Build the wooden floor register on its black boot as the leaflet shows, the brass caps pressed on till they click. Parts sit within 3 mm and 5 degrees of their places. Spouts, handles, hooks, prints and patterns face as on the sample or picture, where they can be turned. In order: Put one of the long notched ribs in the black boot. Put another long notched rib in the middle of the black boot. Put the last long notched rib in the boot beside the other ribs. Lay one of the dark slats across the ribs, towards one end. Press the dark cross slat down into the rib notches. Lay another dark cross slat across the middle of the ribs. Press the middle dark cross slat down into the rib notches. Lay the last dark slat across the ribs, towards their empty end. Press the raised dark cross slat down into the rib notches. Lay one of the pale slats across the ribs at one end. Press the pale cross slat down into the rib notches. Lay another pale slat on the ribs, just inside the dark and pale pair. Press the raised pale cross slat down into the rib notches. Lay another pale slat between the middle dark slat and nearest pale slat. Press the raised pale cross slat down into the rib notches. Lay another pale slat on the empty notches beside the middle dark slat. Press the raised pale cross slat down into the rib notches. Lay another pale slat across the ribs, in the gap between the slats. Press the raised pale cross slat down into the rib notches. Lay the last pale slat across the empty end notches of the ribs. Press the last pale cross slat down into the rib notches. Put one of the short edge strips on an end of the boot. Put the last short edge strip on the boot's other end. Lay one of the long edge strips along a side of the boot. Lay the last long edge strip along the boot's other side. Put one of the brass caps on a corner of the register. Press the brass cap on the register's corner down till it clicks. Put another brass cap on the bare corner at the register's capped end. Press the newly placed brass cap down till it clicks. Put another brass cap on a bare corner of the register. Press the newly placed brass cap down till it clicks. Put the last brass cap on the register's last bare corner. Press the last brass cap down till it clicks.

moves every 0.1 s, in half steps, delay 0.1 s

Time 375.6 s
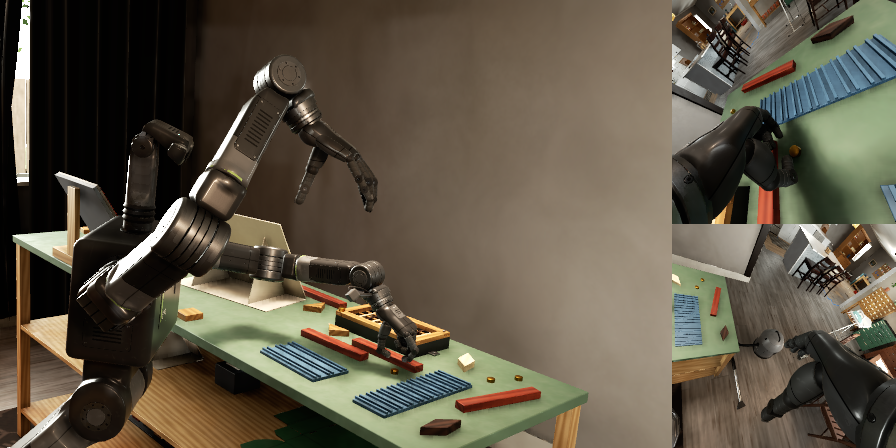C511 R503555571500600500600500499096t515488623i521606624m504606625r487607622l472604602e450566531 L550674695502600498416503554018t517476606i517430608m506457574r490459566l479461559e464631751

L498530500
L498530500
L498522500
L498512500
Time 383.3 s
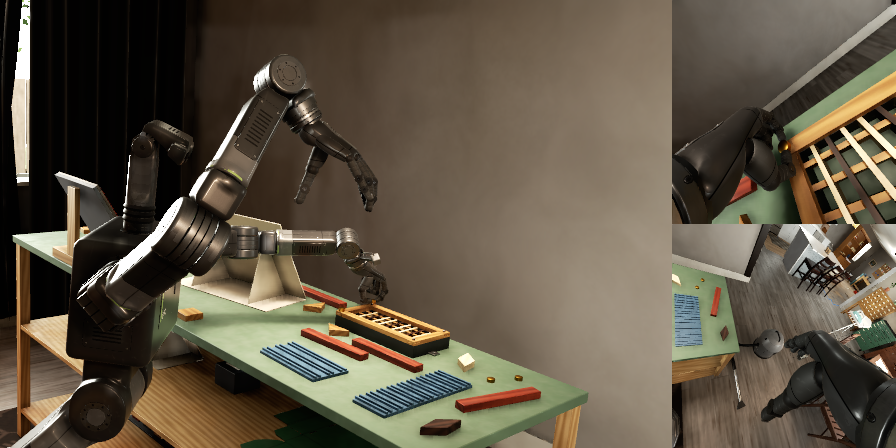C511 R503555572500600500600500499096t515488623i521606624m504606625r487607622l472604602e450567531 L540669799501600501426502433007t518468606i520439608m506455563r489457556l478458551e443621769

Lt502490495
L498500498
L498500498
hold
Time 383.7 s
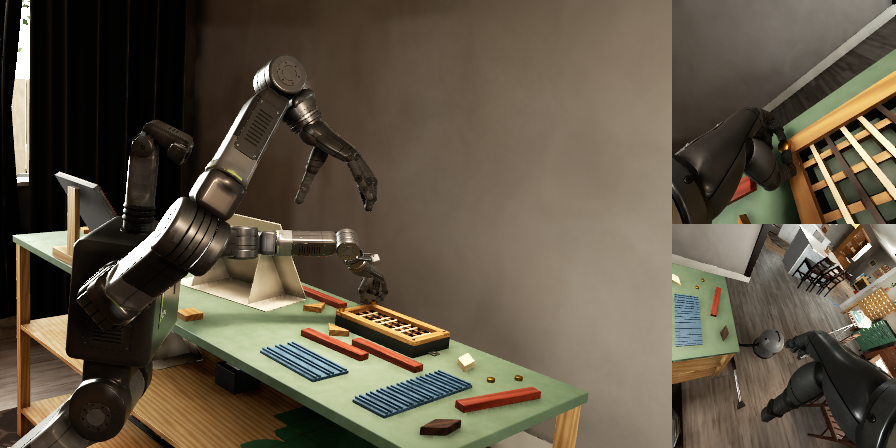C511 R503555572500600500600500499096t515488623i521606624m504606625r487607622l472604602e450567531 L540669799502600502426502433007t519468606i520439608m506455563r489457556l478458551e443621769

hold
Lt500495498i500507497
Lt499500500i500501500
Lt500501500i500499500
Lt500502500i500498500
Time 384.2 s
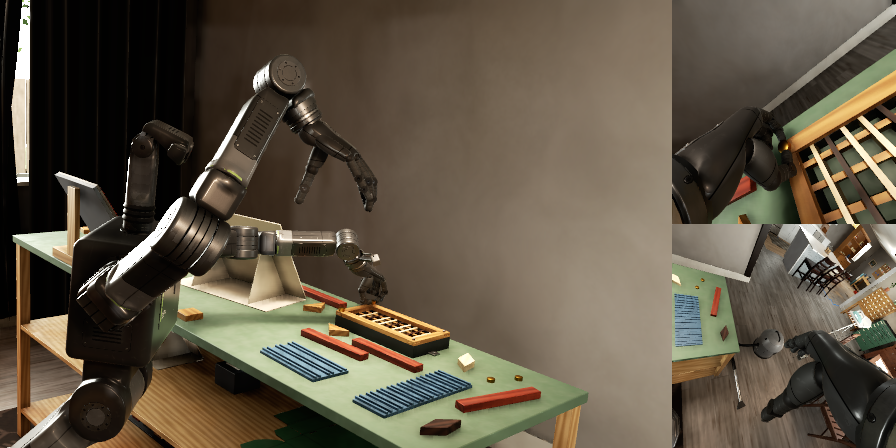C511 R503555572500600500600500499096t515488623i521606624m504606625r487607622l472604602e450567531 L540669799502600501426502433007t519469607i520439609m506455563r489457556l478458551e443622769

Lt500503499i500498499
Lt500503500i500497500
Lt499504500i499495499m500501504r500500503l500501502
Lt499502500i498496499m500501506r500501504l501503503
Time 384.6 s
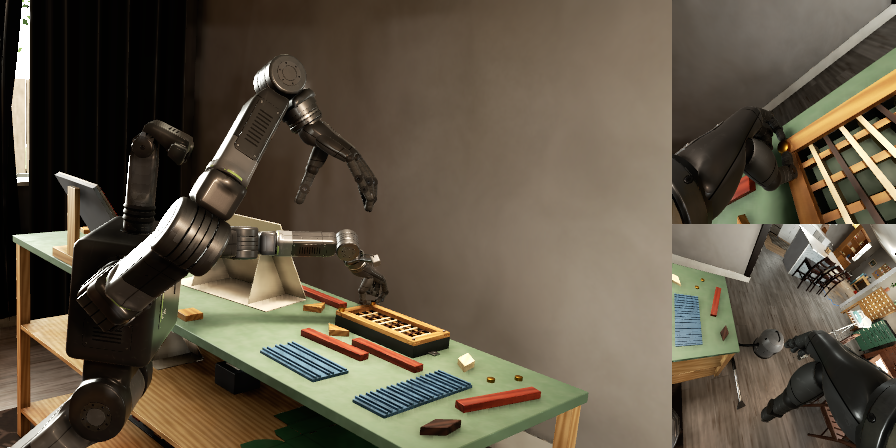C511 R503555572500600500600500499096t515488623i521606624m504606625r487607622l472604602e450567531 L540669799501600501426502433011t519472606i520436608m506455563r489457556l478458551e443622769

Lt499501500r500502507l501502505
Lt499500500m500500506l500501503
Li499500500m500500506r500500504l500500502
Lr500500502l500500502
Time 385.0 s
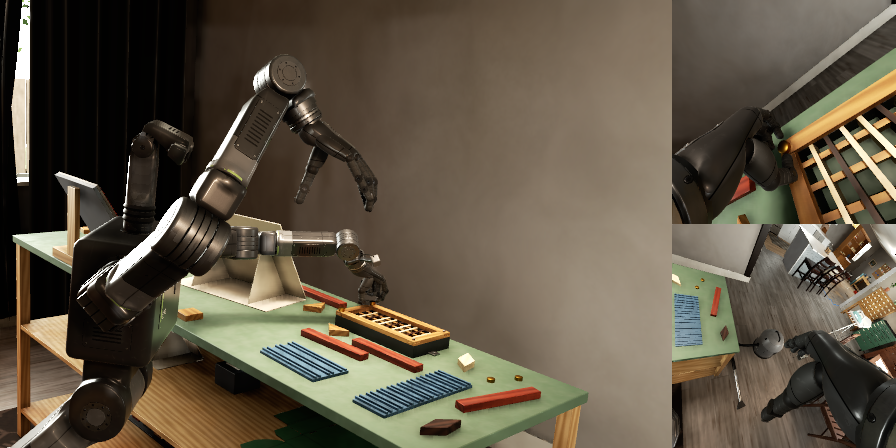C511 R503555572500600500600500499096t515488623i521606624m504606625r487607622l472604602e450567531 L540669799501600501426502433015t518474606i518432607m506456569r490459562l478461556e443622769

L498490500r500500502
L498476500502500498500l501500502
L502472502504500496500r500500502l501500502
L508482503505500494500
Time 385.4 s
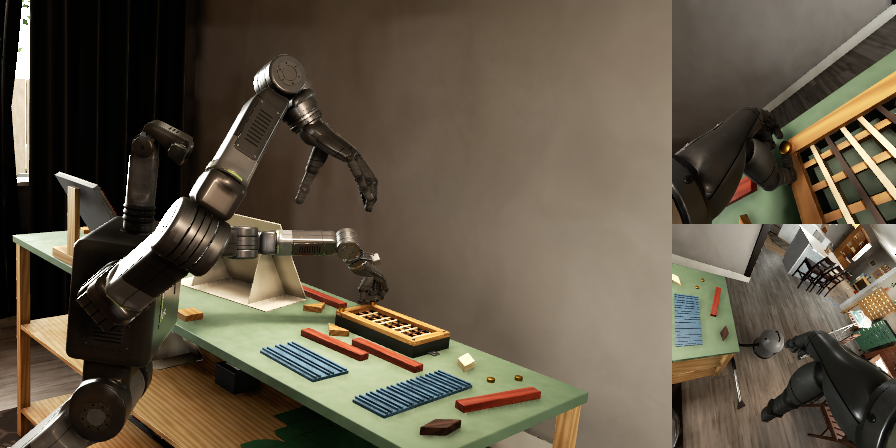C511 R504555572500600500600500499096t515488623i521606624m504606625r487607622l472604602e450567531 L540667799502600502426503433015t517474606i517432607m506456574r490459565l478461558e442621770

L511492505507500493500
L513496508509500491500
L511496509509500491500
L511498507507500491500
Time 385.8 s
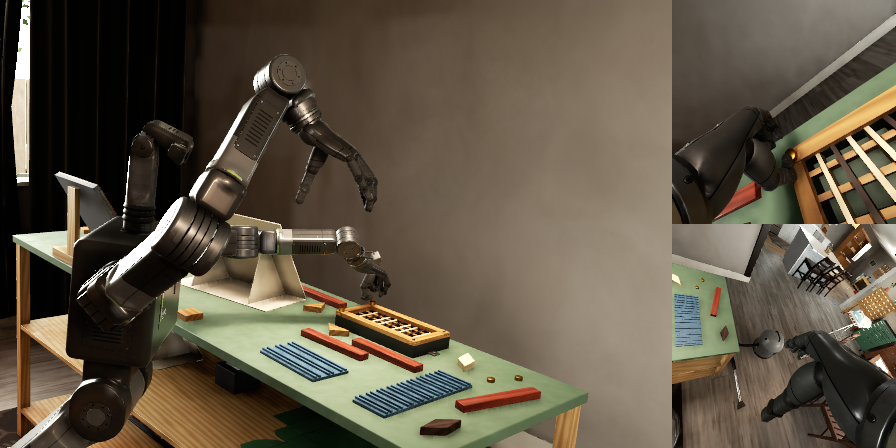C511 R503555572500600500600500499096t515488623i521606624m504606625r487607622l472604602e450567531 L543666801507599507427510433015t517474606i517432607m506456574r490459566l479461559e443621769

L507502505507500493500
L502512502
L500516500
L498522500
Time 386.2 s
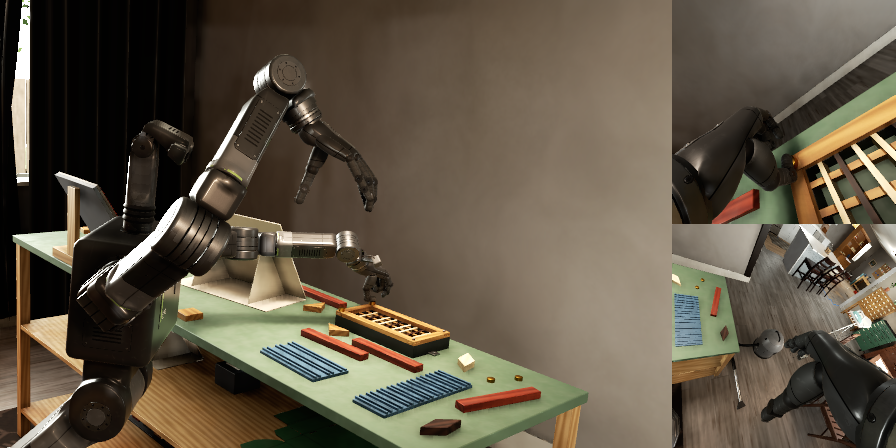C511 R503555571500600500600500499096t515488623i521606624m504606625r487607622l472604602e450566531 L544667803511599511427516433014t517473605i517432607m506456574r490459566l479461559e443622769

L498530500
L500536502
L500540504
L502542504t502503504
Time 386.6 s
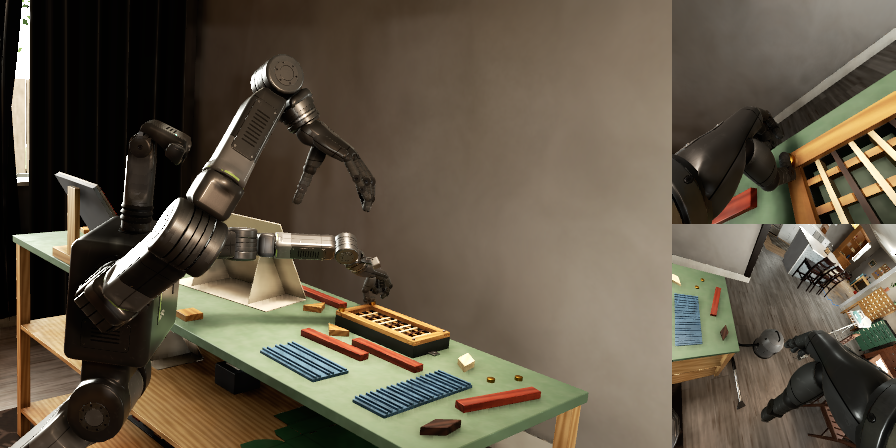C511 R502555570500600500600500499096t515488623i521606624m504606625r487607622l472604602e450567531 L544668802512599511427516433012t516471602i517432607m506456574r490459566l479461559e443623769

L501546506t502504505
L503548506t502505506
L503550506t503506507
Lt503507508
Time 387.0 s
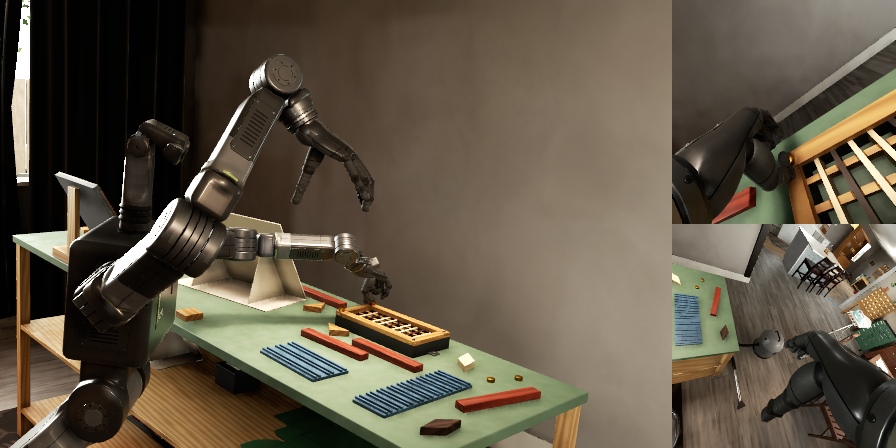C511 R502555570500600500600500499096t515488623i521606624m504606625r487607622l472604602e450566532 L544668802512599510427516433012t516471601i517432607m506456574r490459566l479461559e443623769

Lt503508509
hold
Lt503509510
L502542504
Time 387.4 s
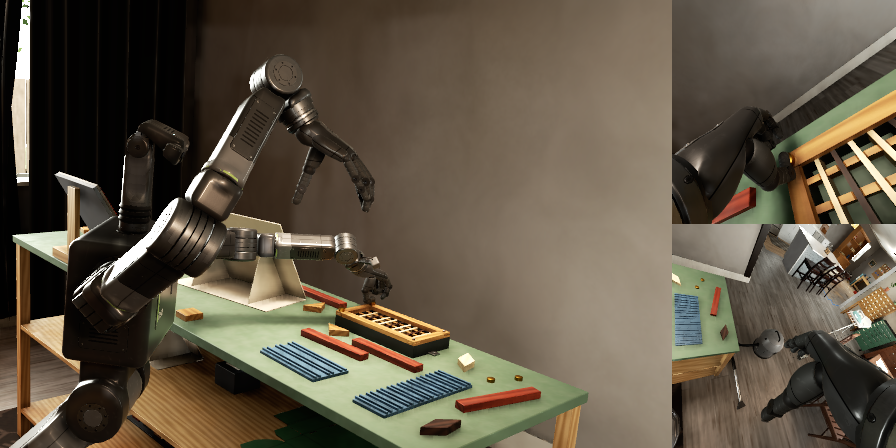C511 R502555570500600500600500499096t515488623i521606624m504606625r487607622l472604602e450566532 L544668802512599509427515433012t516471602i517432607m506456574r490459566l479461559e444623769

L502528504t504510510
L502512504
L502494504t504512509e491488505
L496490498500500502500
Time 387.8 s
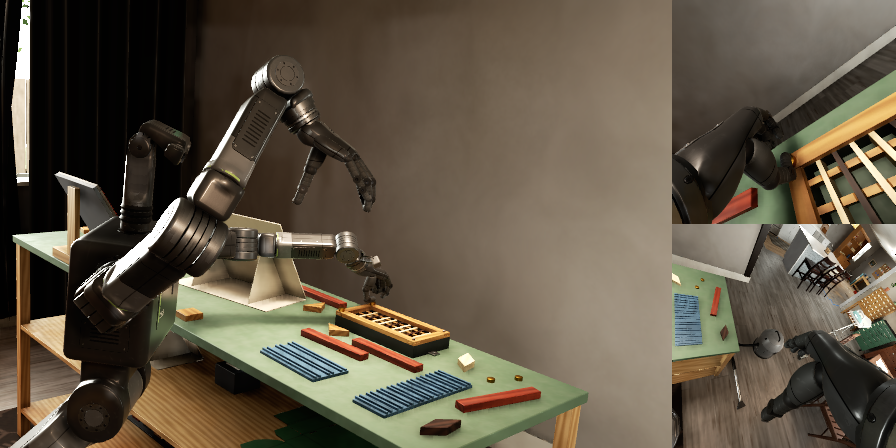C511 R503555571500600500600500499096t515488623i521606624m504606625r487607622l472604602e450567532 L544667802511599510427515433014t517473607i517432607m506456574r490459566l479461559e443622769

L489492489495500506500
L484498484493500507500t501506502
L482500484493500509500t500504500
L483504486493500509500t499502499
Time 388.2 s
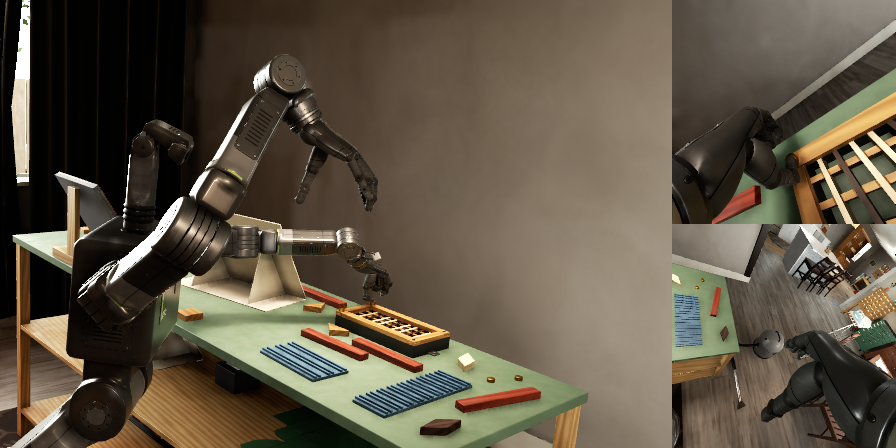C511 R503555572500600500600500499096t515488623i521606624m504606625r487607622l472604602e450566531 L543665801507600506426509433021t520480612i517432607m506456574r490459566l479461559e443621769

L487506488493500507500t498495495
L491512493493500505500t498493495
L494518495t498494496
L498514496
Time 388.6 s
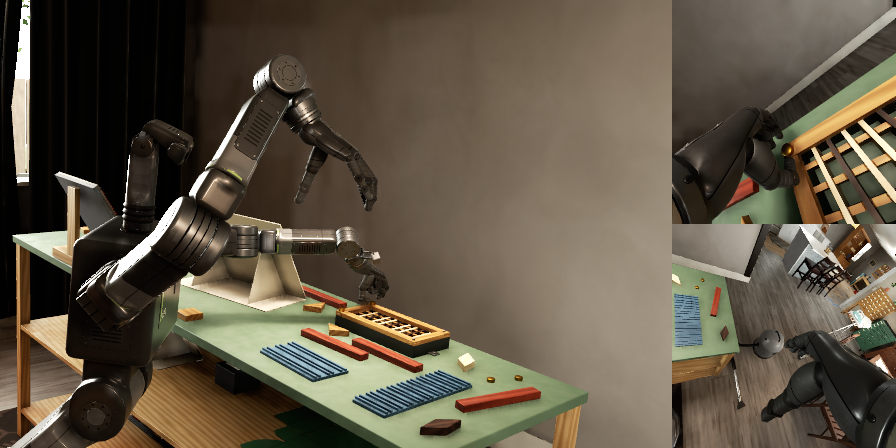C511 R503555572500600500600500499096t515488623i521606624m504606625r487607622l472604602e450566531 L540668799502600502426502433017t518476608i517432607m506456574r490459566l479461559e443621769

L498506498
Lt500499500
hold
hold
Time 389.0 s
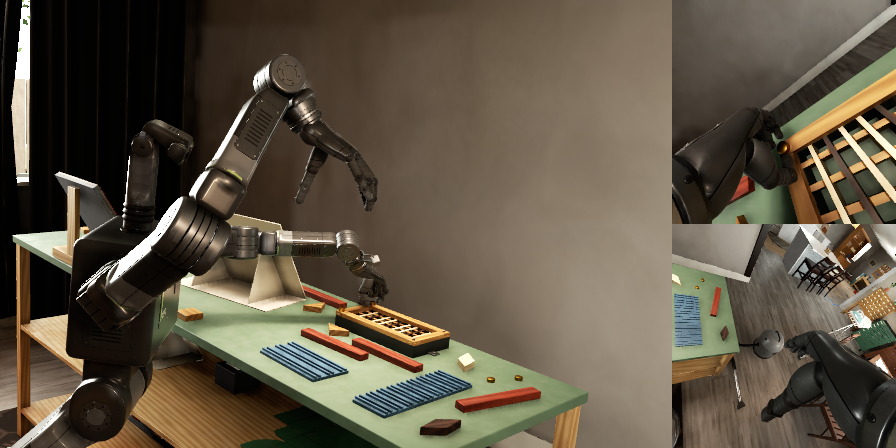C511 R503555572500600500600500499096t515488623i521606624m504606625r487607622l472604602e450566531 L540670799502600501426502433015t517474607i517432607m506456574r490459566l479461559e443621769

Lt500497500i500504501
Lt500496500
Li500505500
Lt500497500i501506500
Li501506500
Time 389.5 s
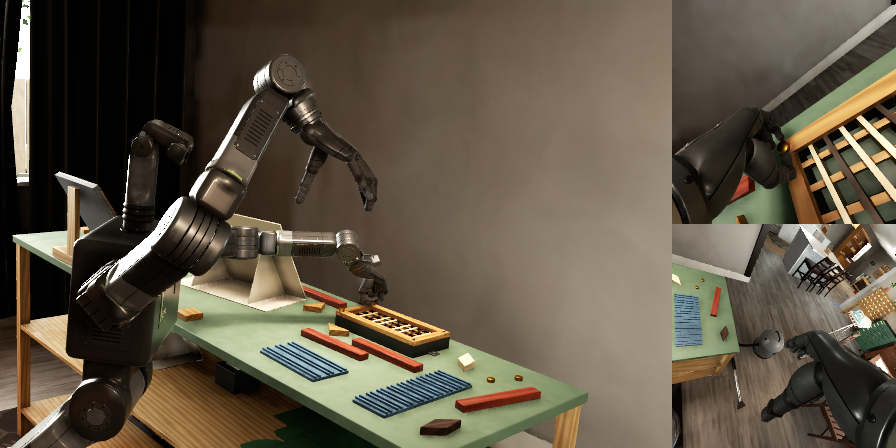C511 R503555572500600500600500499096t515488623i521606624m504606625r487607622l472604602e450566531 L540670799502600501426502433010t517470607i517436608m506456574r490459566l479461559e443621769

Lt500502499i500501499
Lt500501499i500501498m500500499r500500499l500500499
Lm500500498r500500498l500500498
Lt500499499i500503499r500500497
Lm500500498
Lr500500498l501499499
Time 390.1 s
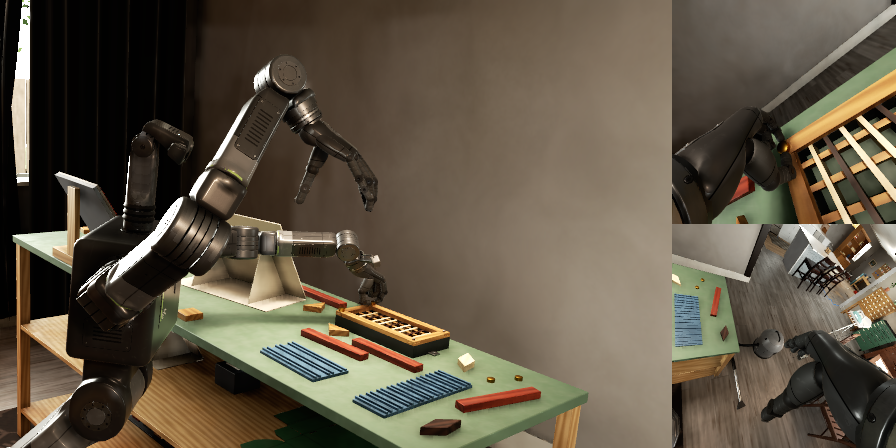C511 R504555572500600500600500499096t515488623i521606624m504606625r487607622l472604602e450566531 L540670799502600501426502433008t517470606i518438608m506456571r490459563l478461557e443621769

Lt500499500
hold
Lm500500499
L498492498
hold
L498492498
hold
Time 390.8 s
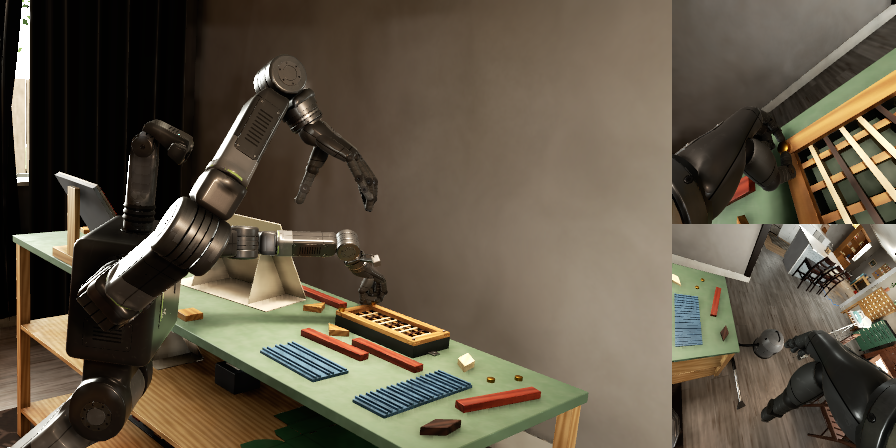C511 R504555572500600500600500499096t515488623i521606624m504606625r487607622l472604602e450566531 L540669799502600501426502433008t517470606i518438608m506456570r490459563l479460557e443621769

L496492498
hold
hold
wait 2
L498488498i500501499
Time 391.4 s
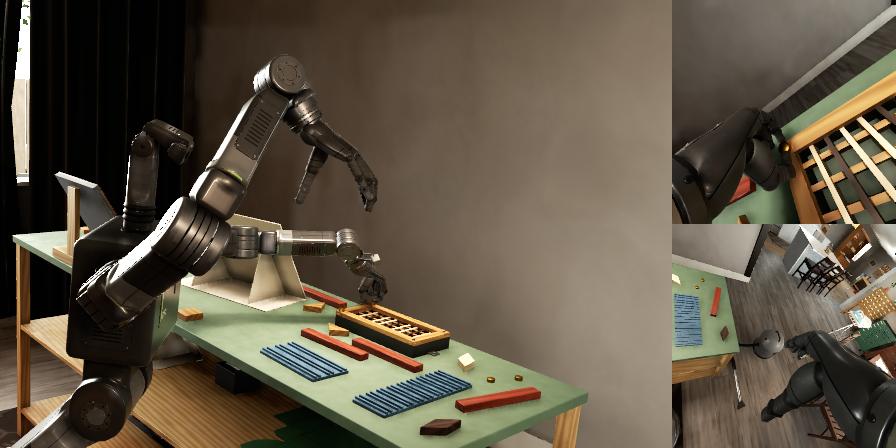C511 R504555572500600500600500499096t515488623i521606624m504606625r487607622l472604602e450566531 L540669799502600501426502433008t517470606i518438608m506456570r490459563l479460557e443621769

L498478498t500503500i500497499m500500502r500500501l500501501
L498462498t500506501i499493500r500500502l500500502
L498452498t500506501i499492500m500500502l500501502
L498450498m500500502r500500502l500500502
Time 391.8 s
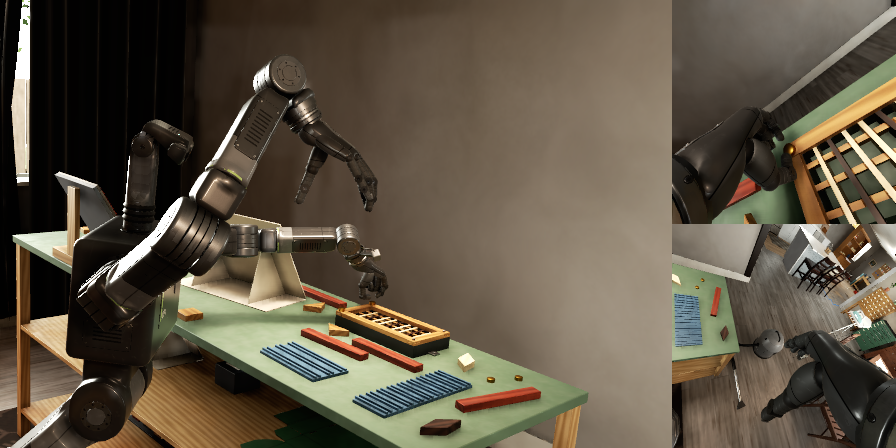C511 R503555572500600500600500499096t515488623i521606624m504606625r487607622l472604602e450566531 L540663799502600501426502433015t517475607i517433608m506456572r490459564l479461558e443620769

L498454498m500500502
L498470498i500499500
hold
hold
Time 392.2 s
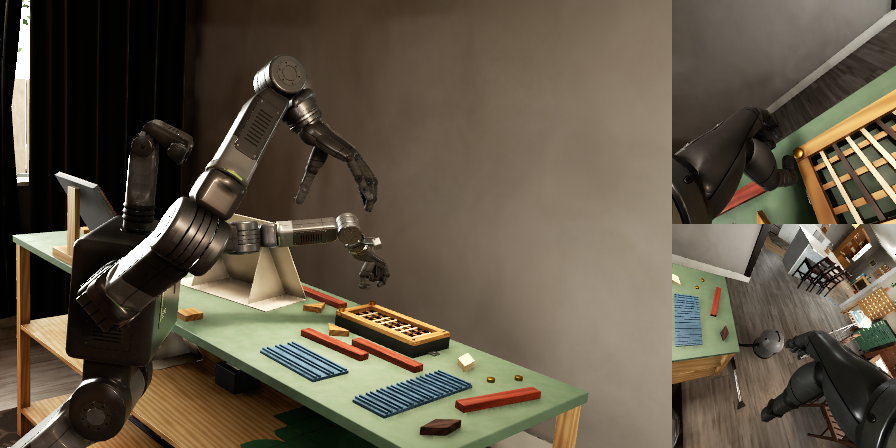C511 R503555572500600500600500499096t515488623i521606624m504606625r487607622l472604602e450566531 L540657799502600502426502433018t517476607i517430607m506456574r490459566l478461560e443618769

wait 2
L498496498
B504496499
B511489496
B520481494
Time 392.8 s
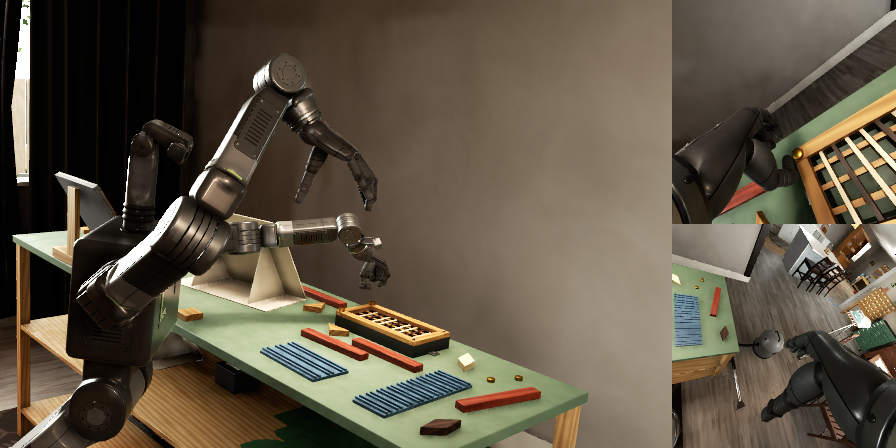C511 R504554571500600499600500499096t515488623i521606624m504606625r487607622l472604602e451566529 L541657797502600501426502433018t517476607i517430607m506456574r490459566l478461560e445618768

B528474491
B535467489
B541460487
B545456486
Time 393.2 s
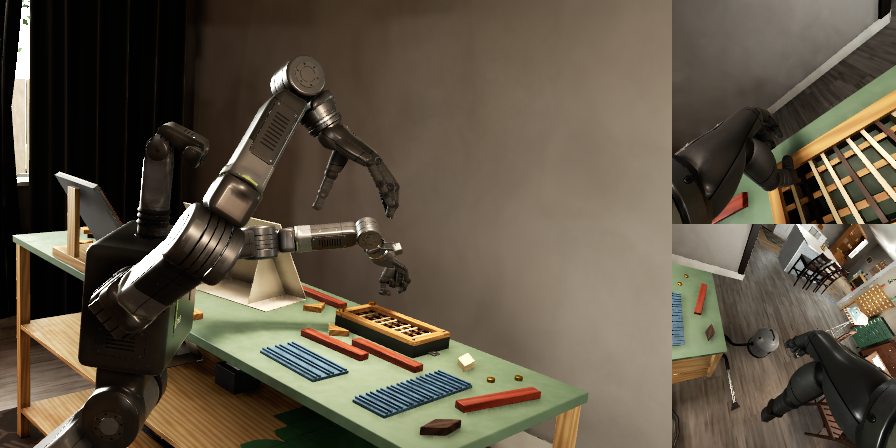C511 R514555556500600500600500496096t515488623i521606624m504606625r487607622l472604602e457567519 L557657782502600501424502435018t517476607i517430607m506456574r490459566l478461560e457618758

B548453485
B550452484
B550451484
B550451483
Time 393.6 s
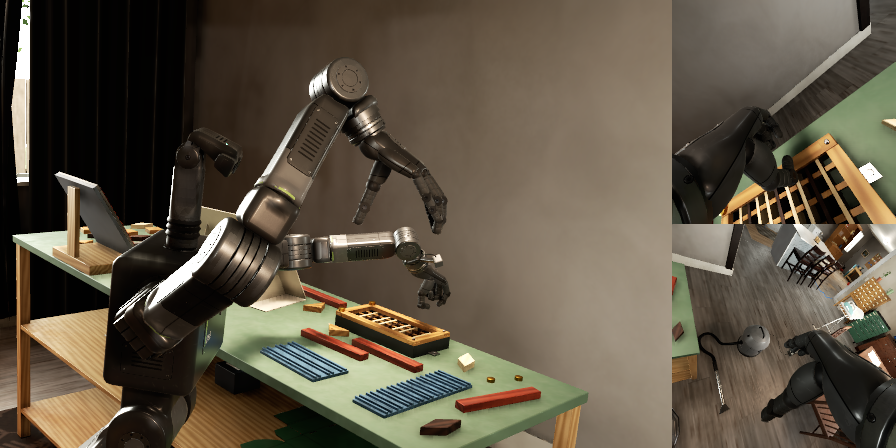C511 R532555528500600500600500491096t515488623i521606624m504606625r487607622l472604602e475566492 L586657752502600501421502439018t517476607i517430607m506456574r490459566l478461560e487618730

B548453484
B544457486
B539462488
B533468489
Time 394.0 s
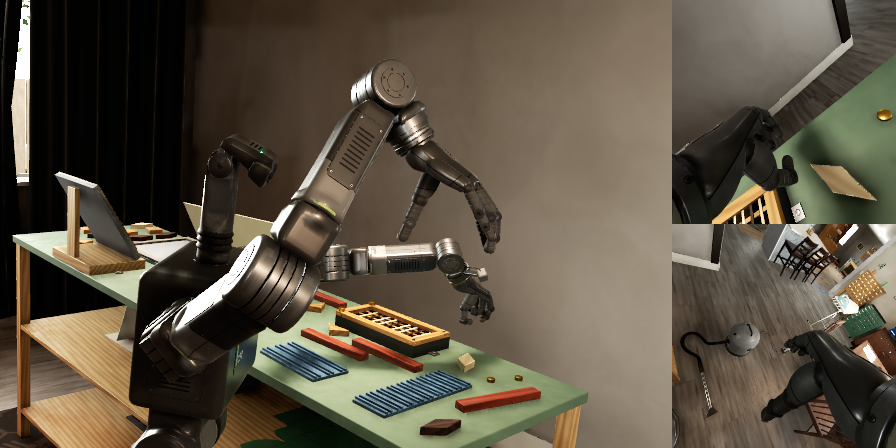C511 R546555503500600500599500487096t515488623i521606624m504606625r487607622l472604602e487566471 L609657725502600502419502442018t517476607i517430607m506456574r490459566l478461560e508618708

B527475491
B518483494
B510491497
hold
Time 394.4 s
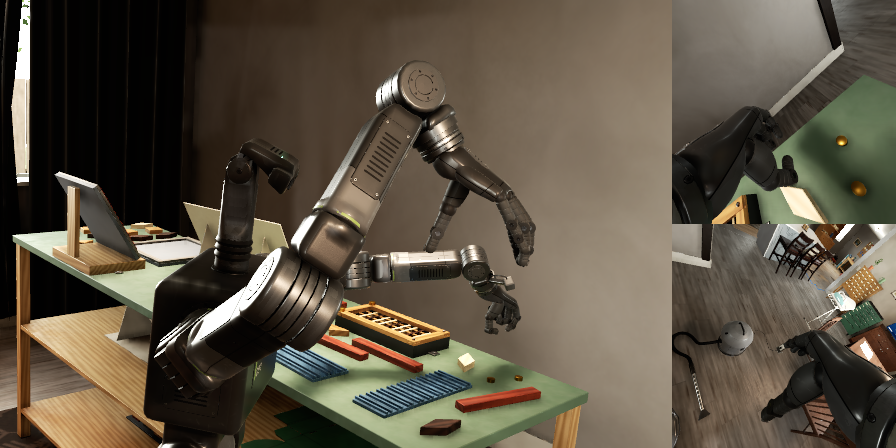C511 R551555493500600500599500485096t515488623i521606624m504606625r487607622l472604602e491566462 L618657713502600502417502444018t517476607i517430607m506456574r490459566l478461560e517618699

hold
hold
hold
hold
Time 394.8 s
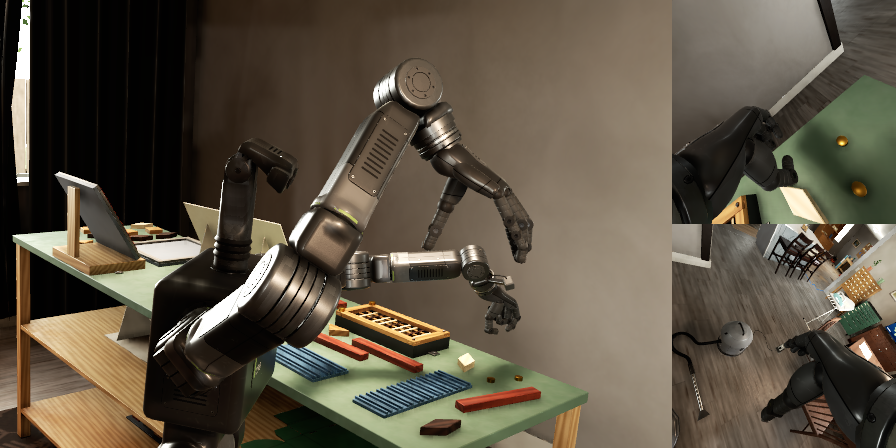C511 R550554494500600500599500485096t515488623i521606624m504606625r487607622l472604602e492566461 L618657714502600501418502443018t517476607i517430607m506456574r490459566l478461560e518618698

hold
hold
hold
hold
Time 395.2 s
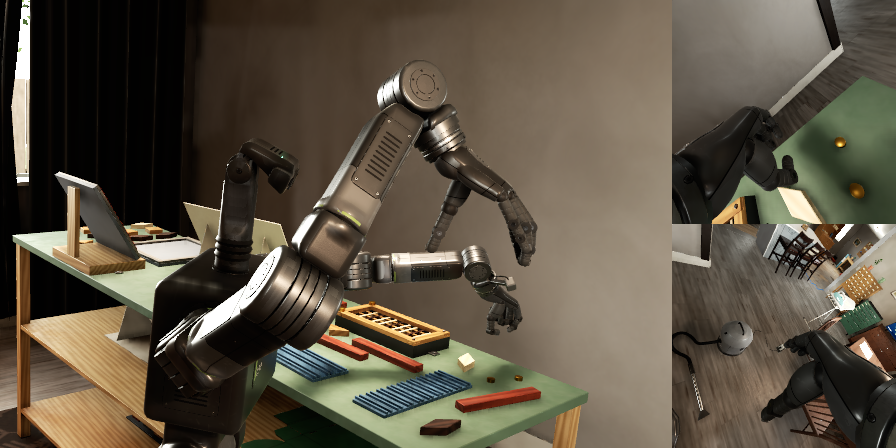C511 R551555493500600500599500485096t515488623i521606624m504606625r487607622l472604602e492566461 L619657714502600501417502444018t517476607i517430607m506456574r490459566l478461560e518618698

L491496487500498500500
L487496472500496500500
L479496455500492500500
L474498445500490500500
